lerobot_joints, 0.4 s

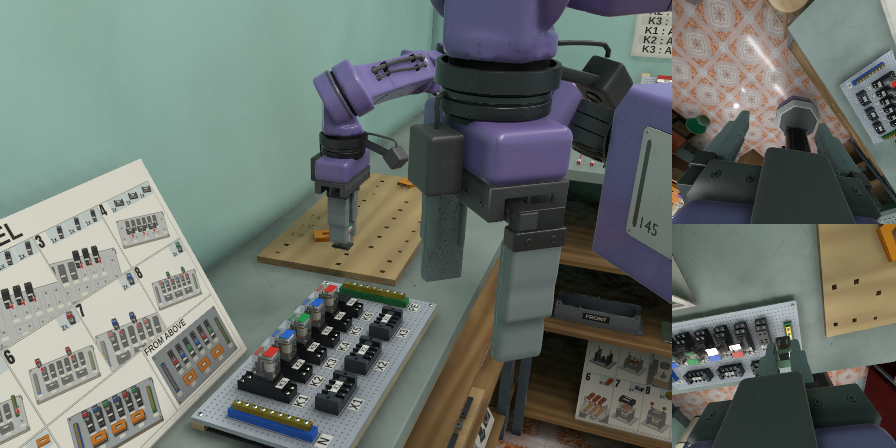R joints 113 71 73 113 -45 -112 118, 457 -314 131, -1 -1 -100, -64 -77 1, 20. L joints 155 16 20 74 11 -105 47, 542 249 330, 0 0 -100, 0 -100 0, 94. Torso joints 720. Camera 743 604 549, -26 -88 -39, -96 29 1
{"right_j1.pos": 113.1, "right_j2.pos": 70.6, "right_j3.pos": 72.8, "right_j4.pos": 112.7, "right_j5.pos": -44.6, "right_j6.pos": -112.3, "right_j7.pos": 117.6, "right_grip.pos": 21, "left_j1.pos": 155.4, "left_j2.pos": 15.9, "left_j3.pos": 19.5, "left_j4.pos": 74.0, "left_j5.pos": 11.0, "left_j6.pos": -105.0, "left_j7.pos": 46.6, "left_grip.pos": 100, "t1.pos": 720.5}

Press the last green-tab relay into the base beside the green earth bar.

{"right_j1.pos": 111.6, "right_j2.pos": 62.5, "right_j3.pos": 71.9, "right_j4.pos": 109.9, "right_j5.pos": -46.6, "right_j6.pos": -106.6, "right_j7.pos": 119.5, "right_grip.pos": 0, "left_j1.pos": 155.5, "left_j2.pos": 15.9, "left_j3.pos": 19.5, "left_j4.pos": 74.0, "left_j5.pos": 11.1, "left_j6.pos": -105.0, "left_j7.pos": 46.6, "left_grip.pos": 100, "t1.pos": 720.5}
